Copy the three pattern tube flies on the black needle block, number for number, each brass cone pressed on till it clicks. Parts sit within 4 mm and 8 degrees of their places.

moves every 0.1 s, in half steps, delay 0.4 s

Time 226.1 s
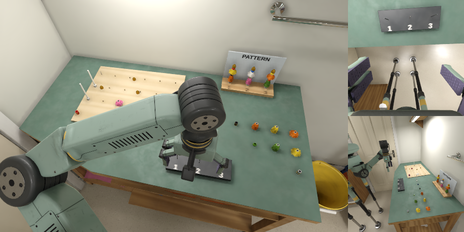C555 R511628303500600500597500474120e429602287

hold
B503502500
B512509502
B524518503
B535526505
B543531505
B547535506
B548535506
B547534506
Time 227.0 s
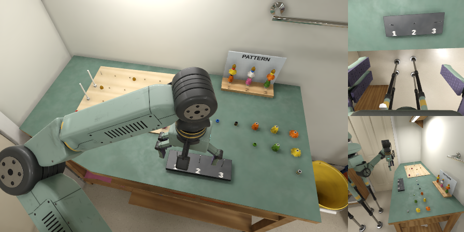C555 R508628309500600500597500475120e426602293

B540529505
B532524505
B522516503
B510508501
hold
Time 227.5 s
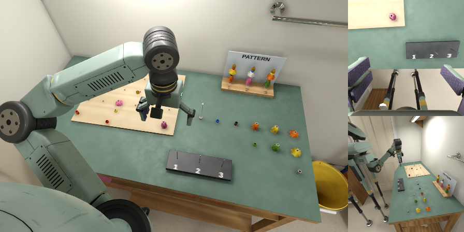C555 R492629341500600500597500477120e412602320

hold
hold
hold
hold
hold
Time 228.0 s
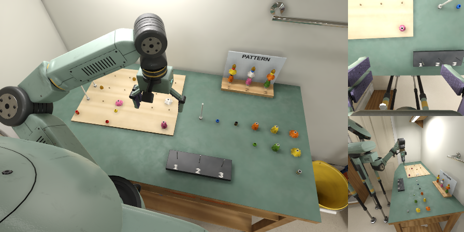C555 R488628350500600500597500478120e406602331

R515508510e508482498
R531516523500500500460e516466500
R551524536500500500460e535476522
R567532548502500499460e553490542
R575538556502500499460
R578538558502500499460
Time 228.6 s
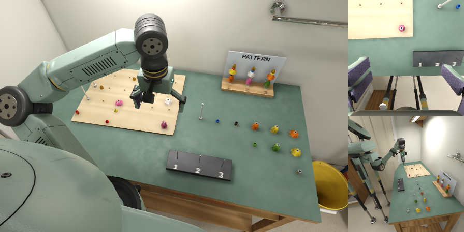C555 R489629351500600500597500478120e407601331

R582540559501500498460
R580542557501500498460
R575544554501500498460
R567544550502500499460
R552540538502500499460
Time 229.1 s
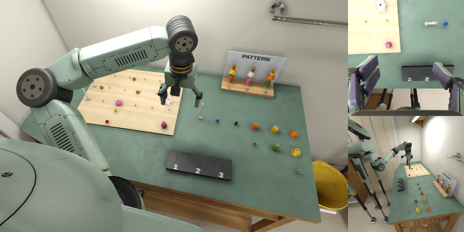C555 R506638363499600500597501478094e421598341

R531532523502498499462
R515518508
R505506503501500498500
hold
hold
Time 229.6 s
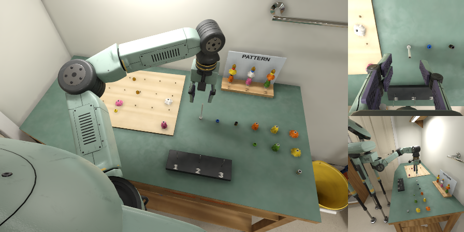C555 R523648376499600499597501478052e439602352

R498518499
R498536499
R498546501
R500542500
R500532500
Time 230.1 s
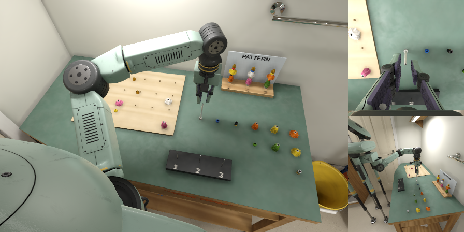C555 R526651378500600500598500478019e440603353

R500520500
R500512500
hold
R500502500
R500500500500500500481
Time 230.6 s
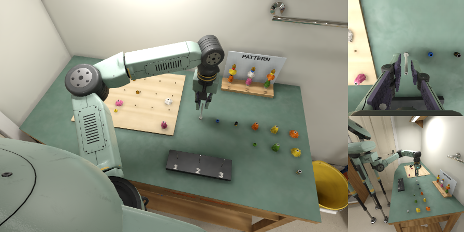C555 R526661378500600500598500478019e439608354

hold
hold
hold
hold
hold
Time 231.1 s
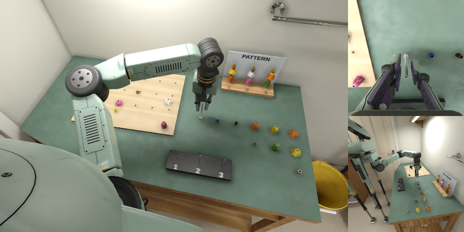C555 R526663378500600500598500478018e439609354

hold
hold
R500488500
R497474497
R488456478
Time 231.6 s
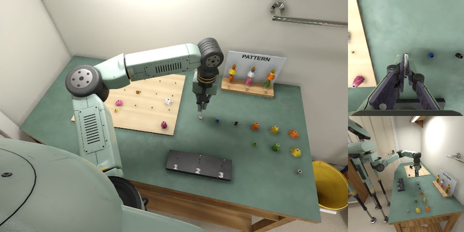C555 R526663378500600500598500478005e439609354

R478442458
R466438437
R458442420
R454448415e451466464
R451452412e452468461
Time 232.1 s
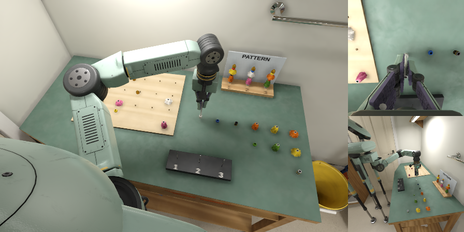C555 R525658376500600500598500478005e437606353

R451454410e452474459
R453458411
R453462411
R454468415
R466484435
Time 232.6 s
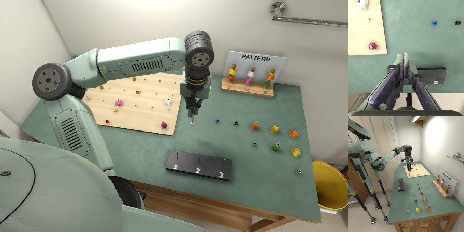C555 R514642356501600501598500478005e425597343

R478498456
R488504478
hold
R500500500
hold
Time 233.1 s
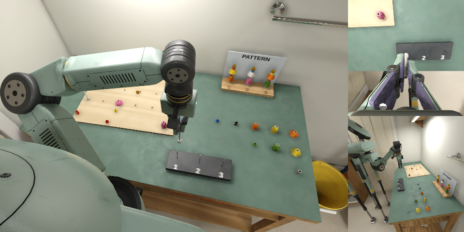C555 R502633334501600501598499478005e414594334

hold
hold
R500516500
R502532499
R502536499e496508501
R500532500
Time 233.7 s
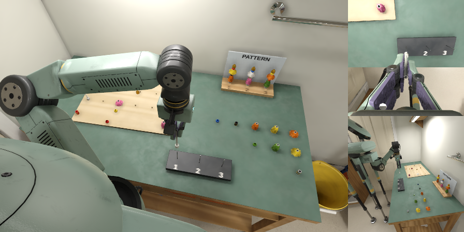C555 R501634331500600500598500478005e413595333

R498522501
R500516500
R500514500
R500514500
R500508500
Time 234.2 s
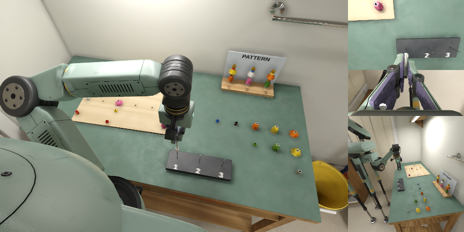C555 R501641331500600500598500478005e412597334

hold
hold
hold
R500522500
R500544500
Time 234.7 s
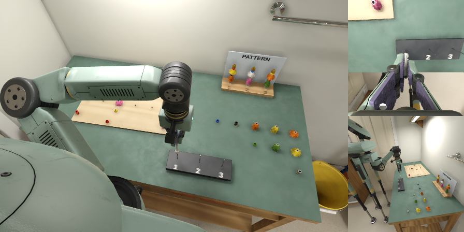C555 R501644331500600500598500478005e412599334

R500554500
R500548500
R500538500
R500526500
R500514500
R500508500
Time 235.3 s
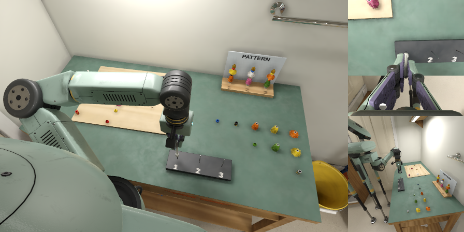C555 R501652331500600500598500478005e411602335

hold
hold
R500502500500500500517
hold
hold
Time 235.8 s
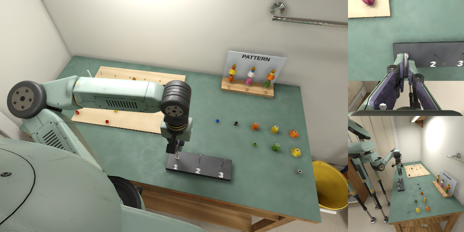C555 R501658331500600500598500478005e411605336

hold
hold
hold
hold
hold
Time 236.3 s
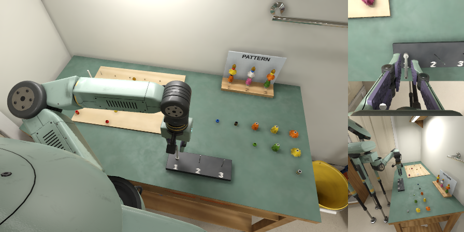C555 R501659331500600500598500478022e411605336

R500488500
R500474500e502482493
R500454500
R498440501
R489426507500498500500
R477422516501496502496
R453432533501494502500
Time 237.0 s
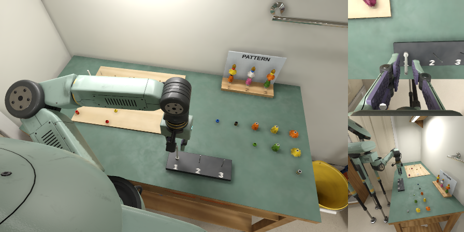C555 R501655331500600500598500478023e411603336

R433446551498492501500
R417466562498492501500e446508444
R412484565500492500500e446498432
R408498566501492502500e449494427
R409506568501492502500e460496436
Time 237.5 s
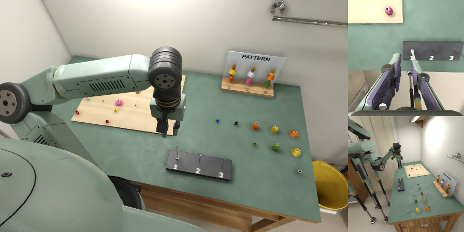C555 R494636336500600501598500481019e408598331

R409512568501490502500e468504449
R409514568502490501500e474498451
R410516566502492501500e479500460
R409516568501492502500e483510476
R411516568501492502500e487520489
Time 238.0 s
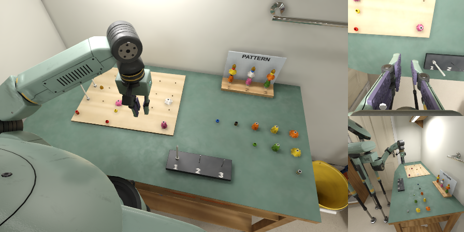C555 R473633352501600499599499488019e395600314

R411518568502492501500e494502485
R410518566502490501500e498488484
R408516566501490502500e501494496
R409516568501492502500
R411518568502492501500
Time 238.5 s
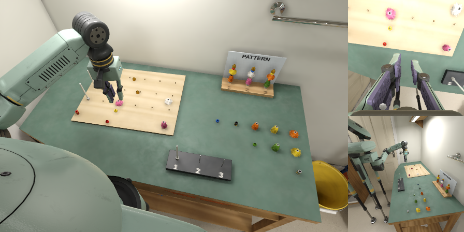C555 R446637371501600499600499496019e390602306

R411518568502490501500
R411520568502492501500
R412524567502492501500
R421528561501492502500
R438528546501492502500
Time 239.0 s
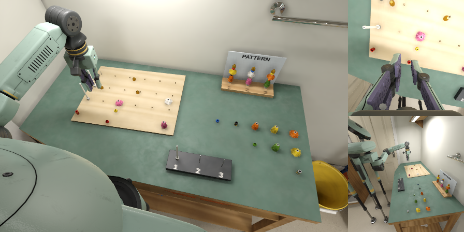C555 R422642389501600500600499505019e390603307

R460524529503494503500
R481514515
hold
hold
R500502500
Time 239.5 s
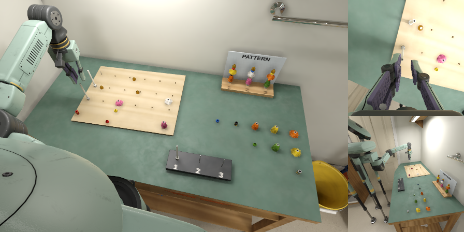C555 R402648404501600499599499512019e393607316

hold
hold
R499518498
R501538496
R501546496
R501542498
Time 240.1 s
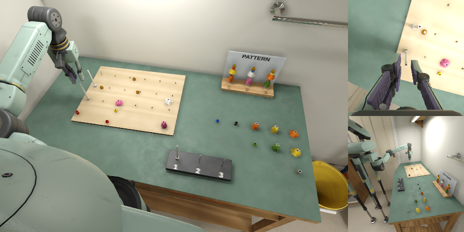C555 R401649405500600501599500513019e393608317

R500532500499500498500
R501522502
R500512500
R500506500
hold
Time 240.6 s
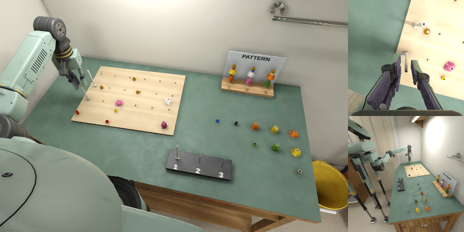C555 R401658404500600500599500513019e391612315

R500500500500500500481
hold
hold
hold
hold
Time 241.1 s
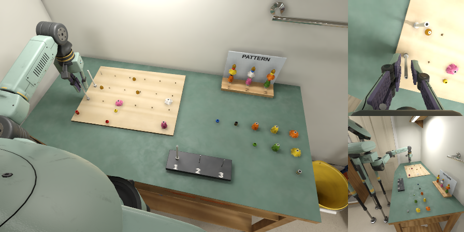C555 R401661404500600500599499513019e391614315

hold
hold
hold
hold
hold
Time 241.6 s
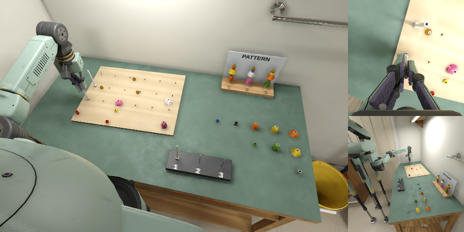C555 R401661404500600500599499513005e391614315

R500490500
R500478500
R500462500
R502452499
R512436492500502500500
R528428482500504500500
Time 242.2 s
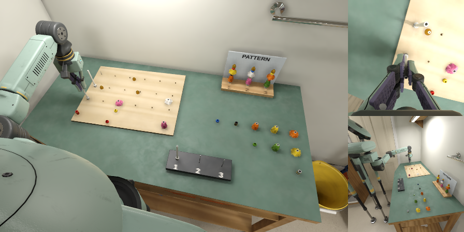C555 R401660404501600500599499513005e391614315

R551434466500506500500
R570448454498506501500
R583460447498506501500
R584472444498506499500
R586480444499508498500
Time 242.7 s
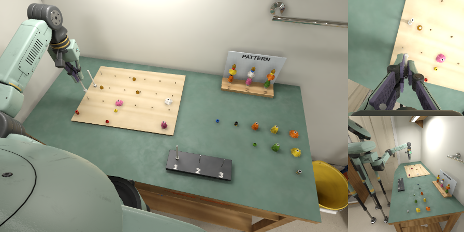C555 R404646402500600501599500511005e393607315

R590486443499508498500e497482480
R592490440498508499500e500480485
R590492441498506499500e504482493
R590492443498506499500
R590492443499508498500
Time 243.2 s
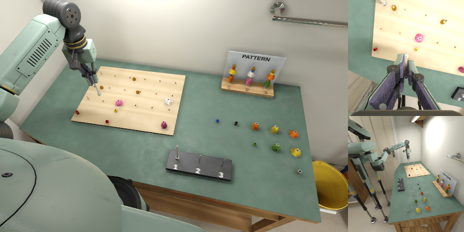C555 R427635387499600501600500504005e391601309

R592492442499508498500
R592492442499508498500e515478510
R592492442497508497500e520474513
R592492440497506497500e521492532
R590492443499506498500e523506546
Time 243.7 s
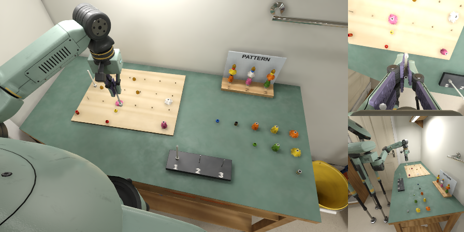C555 R451633371499600501600501498005e393595306

R592494442499508498500
R592494442498508499500
R594492440498508499500e546492556
R592492440499508498500e552498563
R592496442499506498500e560504571
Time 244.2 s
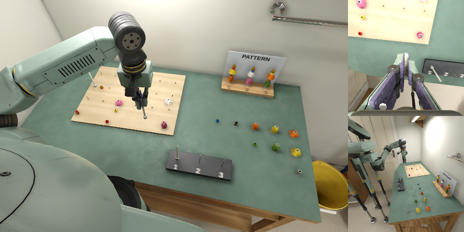C555 R476631356500600501600501491005e398592313

R592498442499506498500e570496566
R590502443498508499500e578502568
R588508443498508499500e583500563
R582516449499508498500e585512562
R557522464e561516544
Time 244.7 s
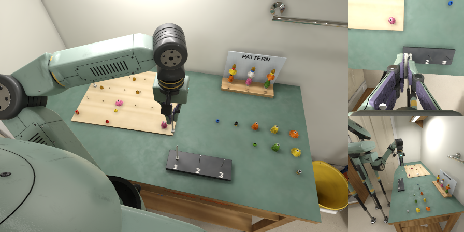C555 R500629340500600501599500485005e411589327

R534526479499504498500
R512516491
R503506497
hold
hold
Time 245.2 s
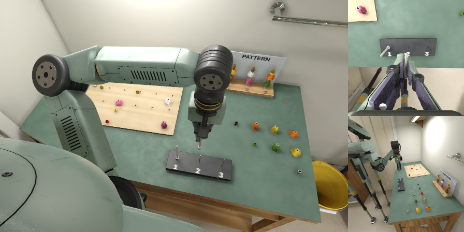C555 R520633328500600501598500479005e432589343

R501518502
R502534499
R500536500
R500530500
R500522500
R500516500
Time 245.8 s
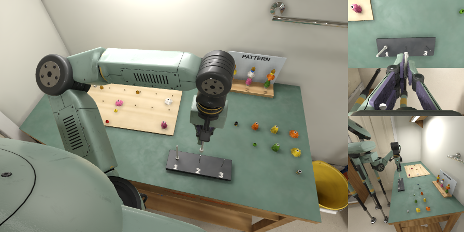C555 R520635327500600500598500478005e433591344

R500514500
R500514500
hold
hold
R500500500
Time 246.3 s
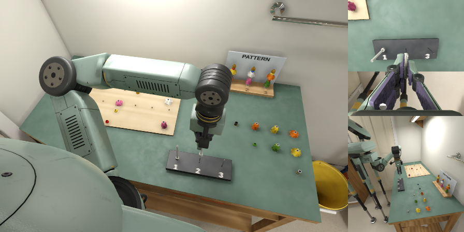C555 R521643327500600500598500478005e433594346

hold
R500504500
R500522500
R500542500
R500550500
R500548500
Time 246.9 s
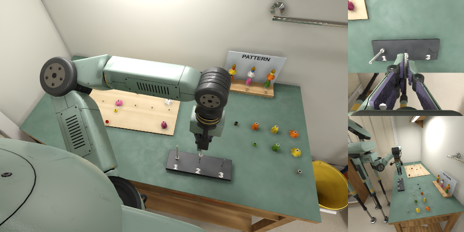C555 R521645327500600500598500478005e433594346

R500538500
R500526500
R500514500
R500510500
hold
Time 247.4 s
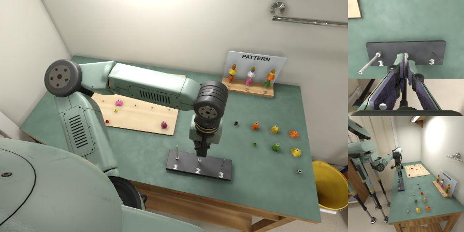C555 R521656327500600500598500478005e433598348

hold
R500504500500500500517
hold
R500502500
hold
hold
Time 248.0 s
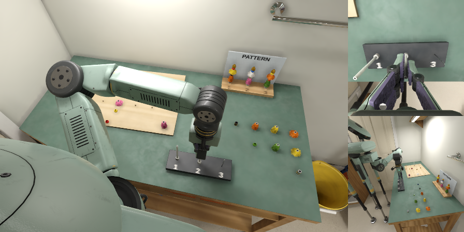C555 R521659327500600500598500478005e433600348

hold
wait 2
R500488500
R500472500e498482492
R500452500
R498438501
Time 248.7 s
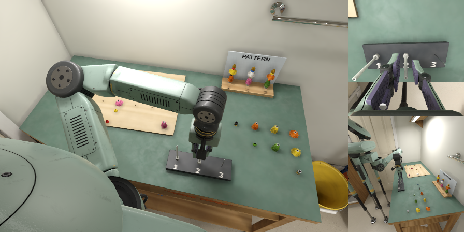C555 R521659327500600500598500478023e433600348

R491428506500498500500
R479422516500496500496
R459428534500492500500
R439440552501490502500
R428462563499490502500
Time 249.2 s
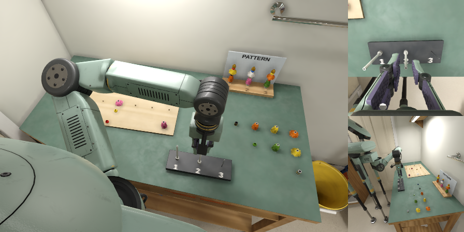C555 R521652327500600500598500478023e432596346

R421478569498490501500e435526468
R417492570500490500500e434526462
R417498568501490502500e436502447
R417504568501490502500e443504449
R417508570502490501500e451500449
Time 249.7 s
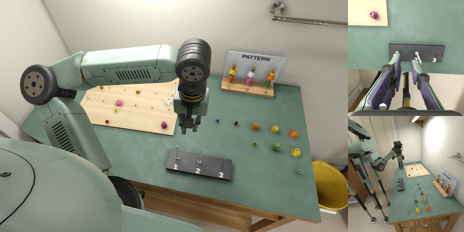C555 R508633337501600500599500485019e421596340

R417512570501490502500e457494449
R416510572501490502500e464502460
R415510570502490501500e472518474
R417512570502490501500e478504471
R415512570500490500500e483490469
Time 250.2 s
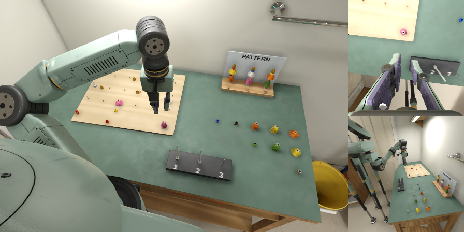C555 R486632355501600500600499494019e405599328

R417508570500490500500e488494480
R416510572502490501500e492508492
R416512572502490501500e496512501
R415512570501488502500
R419510569501488502500
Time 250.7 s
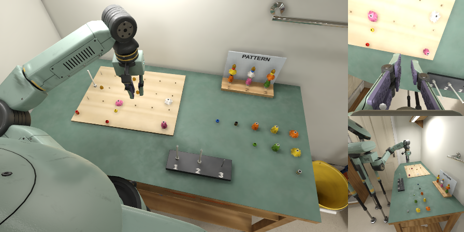C555 R464635374501600499600499503019e398599319

R419510569502490501500
R419512569502490501500
R417512570502490501500
R419514569502490501500
R421516569501490502500
